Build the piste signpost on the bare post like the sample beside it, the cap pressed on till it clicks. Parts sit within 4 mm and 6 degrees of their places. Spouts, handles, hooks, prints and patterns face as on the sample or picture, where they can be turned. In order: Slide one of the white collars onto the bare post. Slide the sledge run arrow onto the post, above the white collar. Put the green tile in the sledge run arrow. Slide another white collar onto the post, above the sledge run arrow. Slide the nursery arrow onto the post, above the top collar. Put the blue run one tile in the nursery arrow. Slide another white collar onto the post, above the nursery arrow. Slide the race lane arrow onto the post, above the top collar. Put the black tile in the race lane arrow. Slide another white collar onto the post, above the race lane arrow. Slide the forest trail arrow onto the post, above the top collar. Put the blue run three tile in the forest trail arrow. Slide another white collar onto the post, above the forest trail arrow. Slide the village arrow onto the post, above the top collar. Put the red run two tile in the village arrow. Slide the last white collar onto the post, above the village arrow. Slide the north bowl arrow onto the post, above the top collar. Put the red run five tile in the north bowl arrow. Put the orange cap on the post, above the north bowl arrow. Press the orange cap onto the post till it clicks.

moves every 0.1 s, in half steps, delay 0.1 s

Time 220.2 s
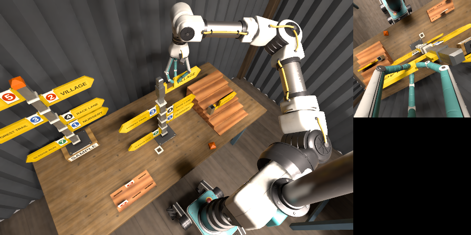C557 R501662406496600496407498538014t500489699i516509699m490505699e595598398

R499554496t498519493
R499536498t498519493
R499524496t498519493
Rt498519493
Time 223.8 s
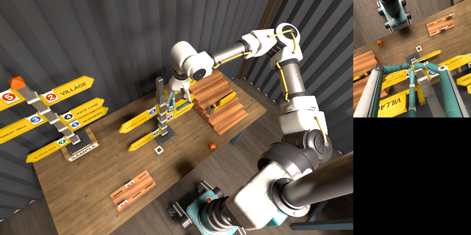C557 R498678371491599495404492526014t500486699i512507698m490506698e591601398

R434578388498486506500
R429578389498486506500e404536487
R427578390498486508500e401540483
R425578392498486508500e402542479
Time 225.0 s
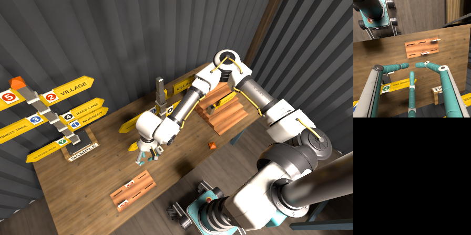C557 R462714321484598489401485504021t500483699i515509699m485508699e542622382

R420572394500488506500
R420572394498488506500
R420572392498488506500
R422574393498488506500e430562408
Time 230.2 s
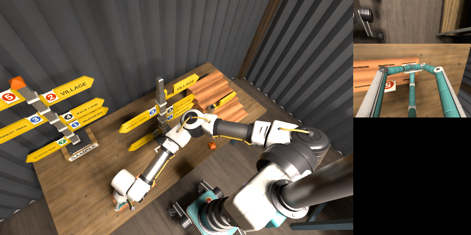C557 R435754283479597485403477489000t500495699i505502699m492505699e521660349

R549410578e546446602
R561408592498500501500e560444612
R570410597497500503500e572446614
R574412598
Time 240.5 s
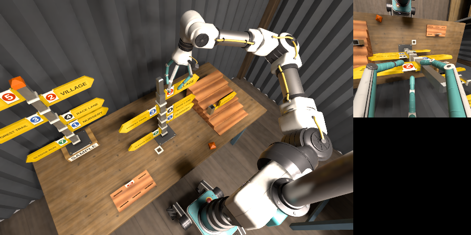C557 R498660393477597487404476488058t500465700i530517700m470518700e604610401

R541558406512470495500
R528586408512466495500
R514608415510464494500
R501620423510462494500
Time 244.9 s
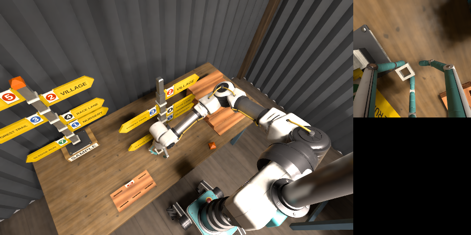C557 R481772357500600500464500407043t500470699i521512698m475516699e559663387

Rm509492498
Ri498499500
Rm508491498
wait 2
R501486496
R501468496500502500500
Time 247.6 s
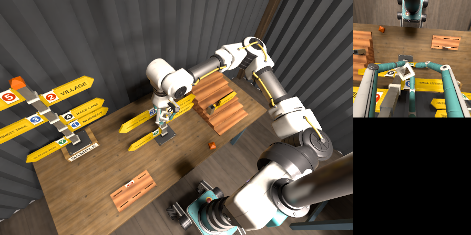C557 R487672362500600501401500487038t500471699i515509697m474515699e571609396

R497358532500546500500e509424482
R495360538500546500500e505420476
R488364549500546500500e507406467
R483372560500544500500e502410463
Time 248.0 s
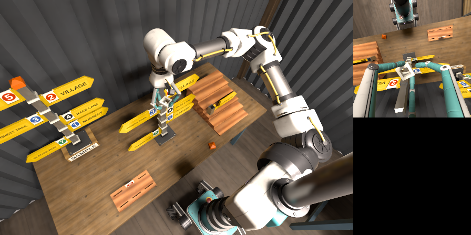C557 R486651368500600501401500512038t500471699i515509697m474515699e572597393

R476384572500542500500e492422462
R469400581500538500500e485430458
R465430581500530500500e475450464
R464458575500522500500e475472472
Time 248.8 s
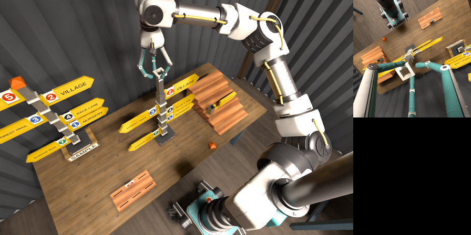C557 R478633388501600500408501539038t500471699i515509697m474515699e567584384

hold
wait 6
R500498494
hold
hold
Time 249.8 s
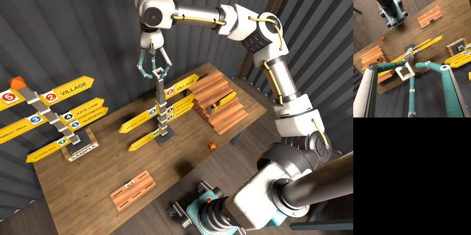C557 R478634388500600500408500539038t500471699i515509697m474515699e567584384

hold
hold
R499506496498498499500
R497516495497498497500
R496526493
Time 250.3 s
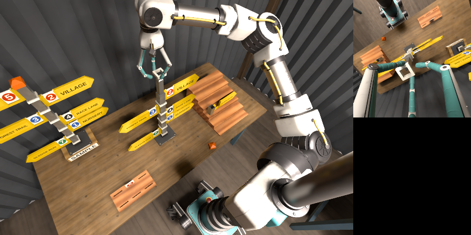C557 R478635388501600500408501538038t500471699i515509697m474515699e567585385

R497530495
R497530495
R499532496
R501538496
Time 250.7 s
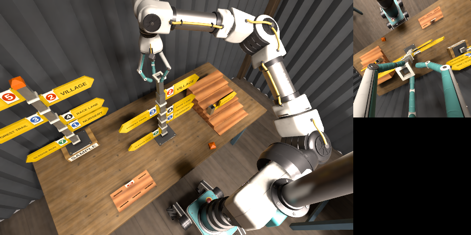C557 R478640388502600499408502538038t500471699i515509697m474515699e566587386

R499546496
R499560496501500498500
R499574496e502530515
R499582496503500497500
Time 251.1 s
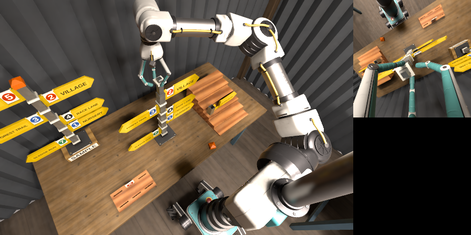C557 R478649388502600499408502538038t500471699i515509697m474515699e567591388

R499580496
R499566496
R499552496
R499538496
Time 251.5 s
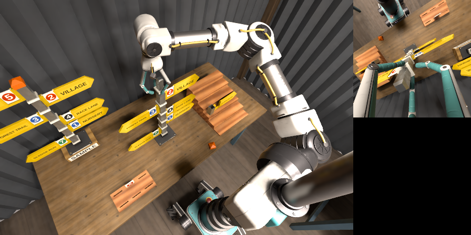C557 R478660388503600500408503538038t500471699i515509697m474515699e567595390

R499526496
R499516496
Rm508489497
hold
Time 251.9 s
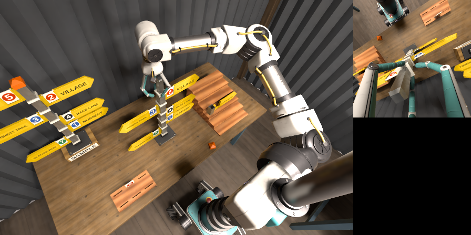C557 R478664388503600500408503538038t500471699i515509697m474515699e567597391

hold
Rt500506499m506492498
Rt500502500m502497500
Rt500499500m499500500
Rt500499500i501501500m499501500
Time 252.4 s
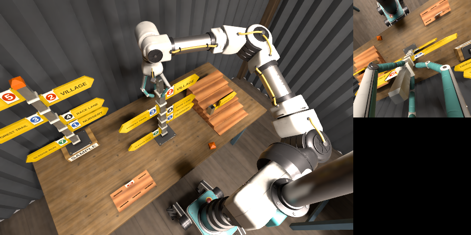C557 R478664388503600500408503538039t500470700i515509697m473516700e567597391

Rt500498500i502501500m498501500
Rt500498500i503502500m498501500
Rt500494500i508504501m495502500
Rt500495500i512507502m496502500
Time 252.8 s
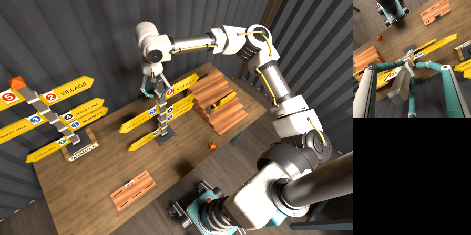C557 R478664388503600500408503538045t500468700i518510697m471517700e567597391

Rt500498500i511506502m498501500
Ri507504501
Ri503502501
hold
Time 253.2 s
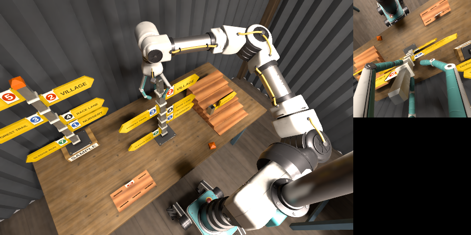C557 R478664388503600500408503538058t500464699i530517699m468518700e567597391

R501494498i501501500
R501484498
R499472496
R494468492
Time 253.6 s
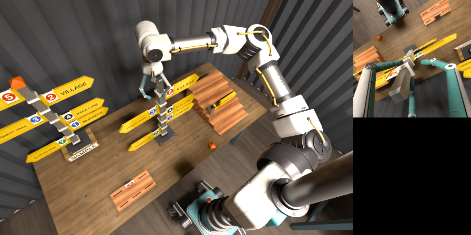C557 R478662388503600500408503538059t500465699i531518699m468518700e567597391

R484470483
R470480473
R459488461e457492477
R464498442e462492479
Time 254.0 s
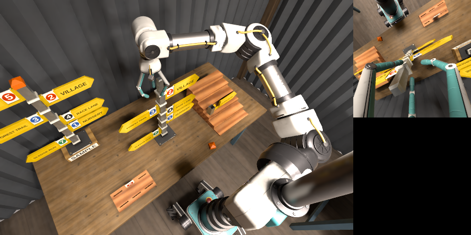C557 R474659385503600500408503538059t500465699i531518699m468518700e563595388

R480506424t500503500i498499500m503499500e479490486
R513520404t500508500i493496500m507496500e508492500
R544532394499500502500t500502500i498499500m502499500
R578546406t500506499i492495499m508495499
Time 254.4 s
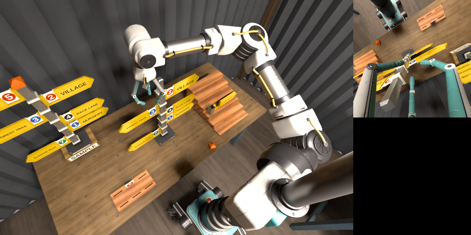C557 R474661372503600500408503538048t500470700i526516699m473516700e562593387

R603556429499500504500t500504500i498498500m503498500
R618564465i497498500m504497500
R626568496t500501500i498499500m502498500e618528548
R625568527498500501500t500506498i491495498m509495497
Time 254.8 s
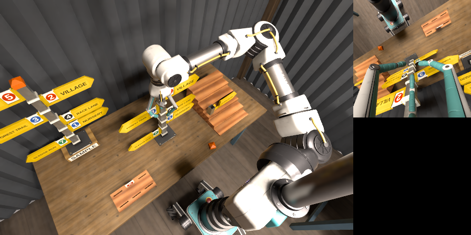C557 R490671365501600501408501538040t500474699i523513699m477513699e576596394

R623566549498500501500t500501500i499500500m501499500
R619562565498500501500t500505499i496498499m505497499
R614560576t500497502i504502502m496503502
R610558583499500502500t500498501m497502501e632552517
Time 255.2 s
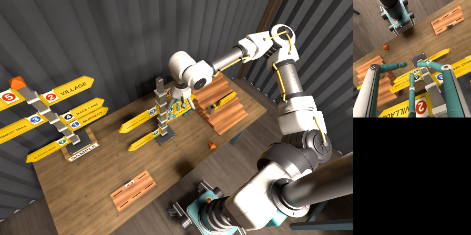C557 R509681374500600499408500538031t500478699i519511698m482510698e597603399

R607558586e631550508
R604558589499500502500e631548499
R603556591499500502500e627548492
R601556593
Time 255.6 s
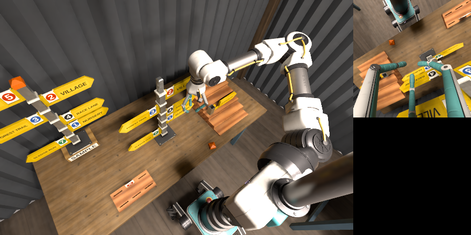C557 R525690388498600498408499538038t500475700i522512700m478513699e617611400

R600556595499502502500
R600558595
R600560597
R600560597499500502500e588538469
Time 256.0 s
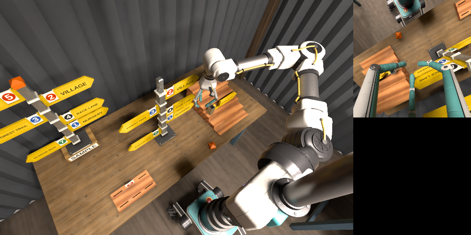C557 R541700403497600498408498539038t500475700i522512700m478513699e634618397

R598560594
R598560594
R599562590
R601566591499500502500
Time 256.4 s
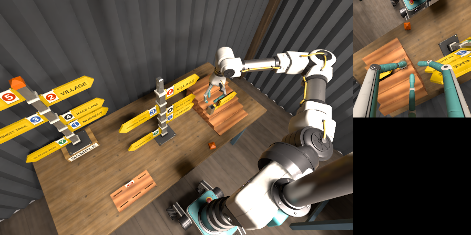C557 R556710418496600497408498539038t500475700i522512700m478513699e646624393

R600568588
R599572584
R594574578e530518483
R582574565
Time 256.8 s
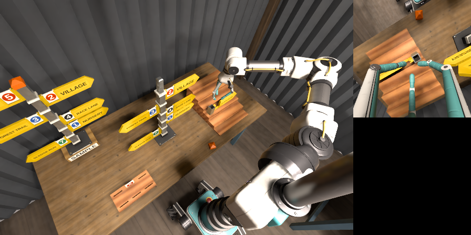C557 R572721432495600496408497538038t500475700i522512700m478513699e653628389

R566568552501502502500
R547556534
R528542518
R513524506500500500500
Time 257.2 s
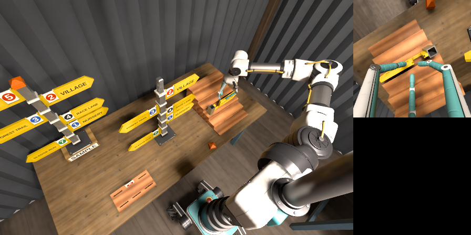C557 R581731439494600496408496539038t500475700i522512700m478513699e654630388

hold
R501502498
hold
hold
hold
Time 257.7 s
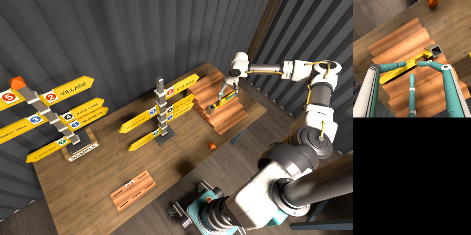C557 R581733440494600496408496539038t500475700i522512700m478513699e654631388

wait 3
R499496498
hold
hold
R499510498
R501526498502500501500
R501542498
R501550498t500503500i497498500m502499500
R501546498t500506500i495497500m504498500
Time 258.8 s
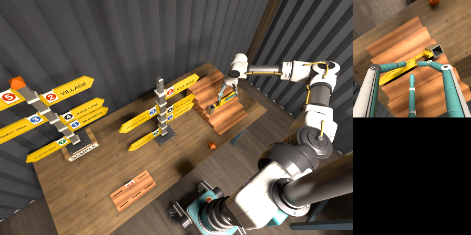C557 R581737440494600496408496539038t500475700i522512700m478513699e653632389

R499538496i495497500
R501524496t500506500i499500500m504497500
Rt500506500m504497500
Rt500506500m504497500
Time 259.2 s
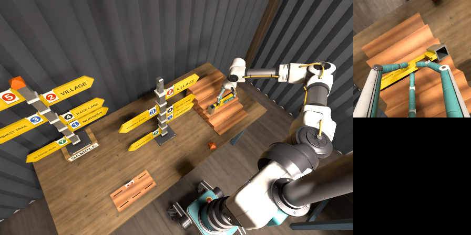C557 R581743440494600496408496539026t500482700i518510700m483510699e652634389

R499498498t500506500m504498500
Rt500506500m504498500
Rt500501500m504498500
Rm501500500
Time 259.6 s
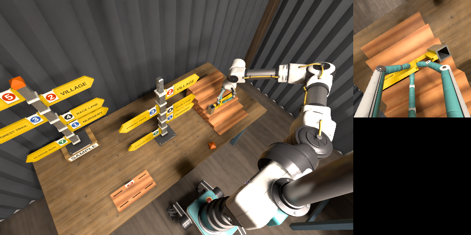C557 R581744440494600496408496539019t500489700i519511700m487508700e652634389

Rt500508497i490494497m509495497
Rt500516494i481489493m516490493
Rm517490492
hold
Ri485490494m516489493
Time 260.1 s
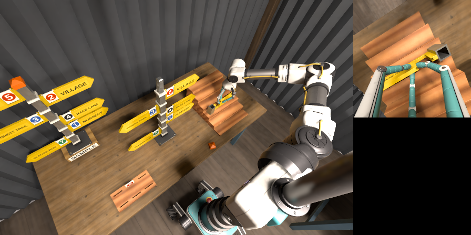C557 R581744440494600496408496539014t500491699i516510699m489507699e652634389

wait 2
R501480498
R499464498
R499440498500498500500
R495424495500494500500e510478494
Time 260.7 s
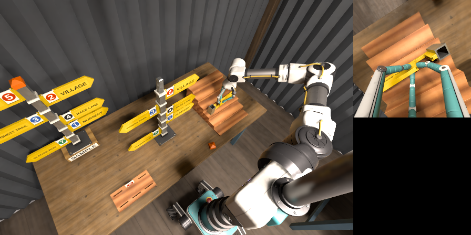C557 R581741440494600496408496539014t500491699i516510699m489507699e653633389

R486400492502482499500t500514495i483490494m516488493
R477382487502470499500t500516494i481489492m519487491
R465366484504454499500t500518493i478487491m521485490
R459360482502442499500i477487490m522485489
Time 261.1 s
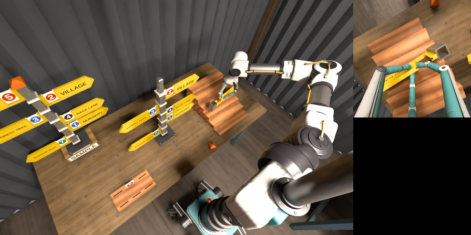C557 R579726439495600497405496530014t500491699i516510699m489507699e654628388

R454358479504432499500
R450358478504424499500i478487491m522484489e478462511
R447360475504420499500e474456511
R445360472502420499500
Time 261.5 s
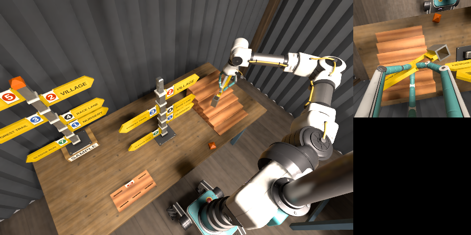C557 R572705436496600498400496494014t500491699i515510699m489507699e652623389

R442364471502420499500
R438364468502420499500
R434366467502420501500
R434368463502422499500e448448516
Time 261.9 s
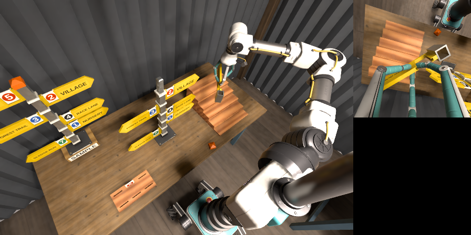C557 R563684432497600498412497452014t500491699i515510699m489507699e646616392

R428372461502422499500
R425376458502424499500
R421378455502424499500
R417382454502424499500
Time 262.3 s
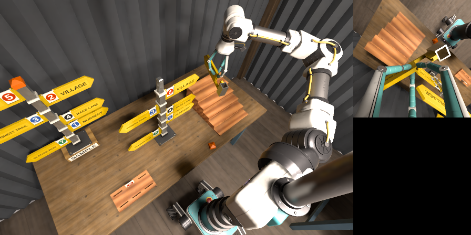C557 R552665427499600499439498421014t500491699i515510699m489507699e635607394

R412386450502424499500e418444510
R409392447501424498500i479486491e413444507
R404396444501426498500e408440501
R400402441501426498500e407430492
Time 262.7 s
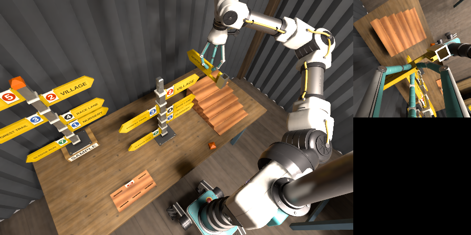C557 R539648420500600499476499403014t500491699i515510699m489507699e622598396

R395408437501426498500e402426485
R392416434501428498500e401418474
R388424431502428499500e399426469
R387430431502428499500e397426461
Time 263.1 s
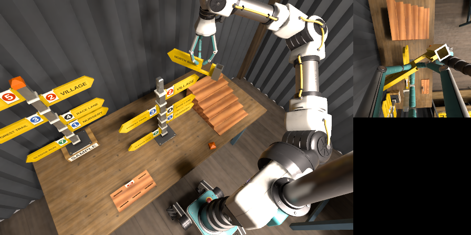C557 R523634411501600500516499401013t500491699i515509699m489507699e605585393

R383438430501428498500e391440461
R381444427501430498500e385450459
R377452426501430498500e382456452
R376460426501432498500e381466450
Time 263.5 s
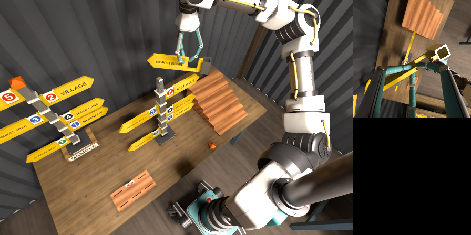C557 R504625401503600501552499414013t500491699i515509699m489507699e587576386

R376466424501432498500e375480448
R374474423501432498500e371492447
R376482426501438498500e370506447
R379490429501448498500e373512441
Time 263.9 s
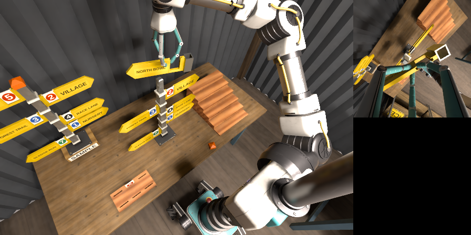C557 R485620390504600502579498439013t500491699i515509699m489507699e567573377

R392500434501460498500t499518493m521483489e387516443
R409510445501470498500e404518448
R437516459
R460518474500490500500
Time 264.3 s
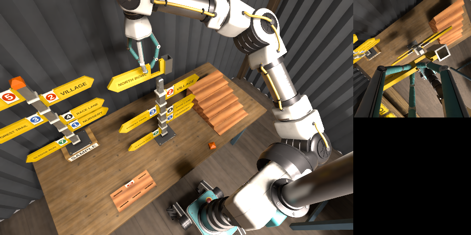C557 R468620380505600502591497458013t500491699i515509699m489506699e551575369

hold
hold
R499500496
hold
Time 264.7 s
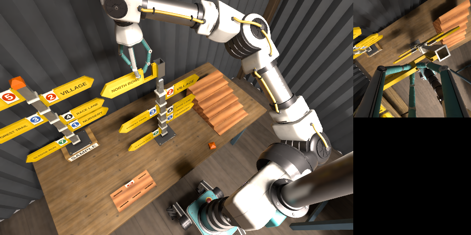C557 R465623378505600502592497461013t500491699i515509699m489506699e549577368

hold
Rt499519493i480486492m522484489
Rt499519493
Rt499519493
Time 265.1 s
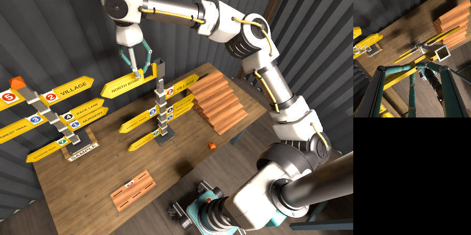C557 R465623378504600502592497461013t500491699i515509699m489506699e549577368

Rt499519493
Rt499519493i480487491
Rt499519493
Rt499519492
Rt499519492m523483488
Rt499519492
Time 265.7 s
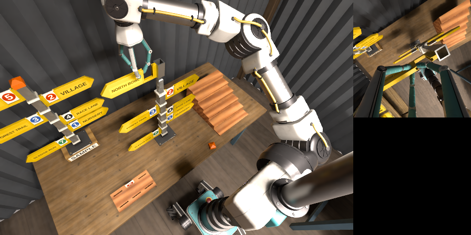C557 R465623378504600502592497460013t500491699i515509699m489506699e549577368

Rt499518493
R500498494t499518493
Rt499518493
Rt499518493
R501498496t499518493
Rt499518493
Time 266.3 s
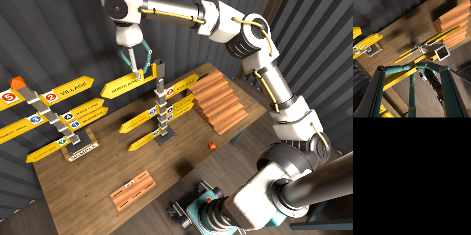C557 R465623378504600502592497460013t500491699i515509699m489506699e549577368

Rt499518493i481487492
Rt499518493
R499502498t499518493
R497512497502502499500t498518493
R496522499t498518493
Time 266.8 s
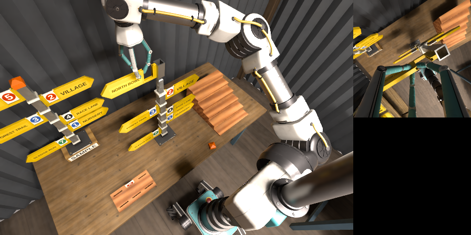C557 R465623378504600502592497460013t500491699i515509699m489506699e549577368

R499530498t498518493
R499534498t498518493
R501536496t498518493
R499544496t498518493e504516516
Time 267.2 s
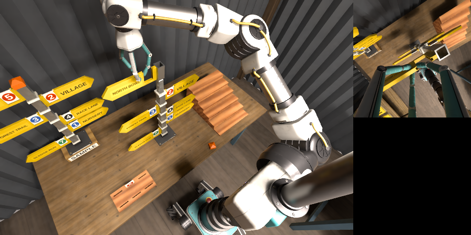C557 R464628379505600503591497460013t500491699i515509699m489506699e550579371

R499554496t498518493e505518518
R497566495t498518493e506524523
R499578496t498518493e505530526
R499578496t498518493e503530526
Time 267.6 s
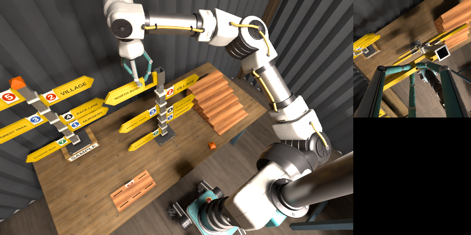C557 R464637378505600503591497460013t500491699i515509699m489506699e551582374

R499570496t498518493i482487492
R501552496t498518493
R501538496t498518493
R501524496t498518493
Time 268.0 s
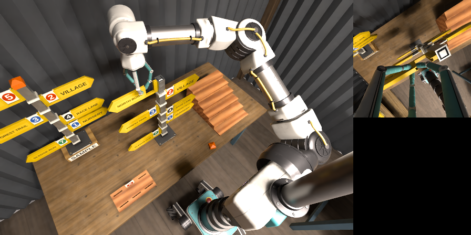C557 R464648378505600503591497460013t500491699i515509699m489506699e552586377

Rt498518493
Rt498518493
Rt498519493
Rt498519493
